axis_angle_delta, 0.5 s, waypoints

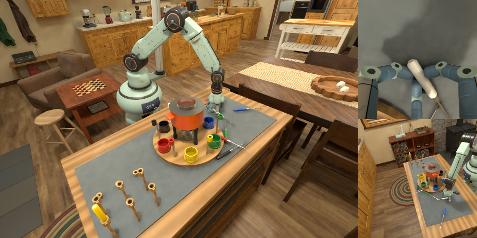R 443 236 9, 1 -1 -100, 93 37 1, 17, tips 0 -15 131, 17 10 132, -13 6 130. Base. Camera 973 -476 639, -62 49 -61, 65 75 -6

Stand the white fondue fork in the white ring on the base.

position: -0.4 -0.5 3.8; rotation: 0.73 0.46 -0.51 4.9; gripper: 0.0; thumb: 0.0 0.7 -0.4; index: -1.3 -0.8 -0.8; middle: 1.0 -0.1 -0.4
base: 0.0 0.0 0.0
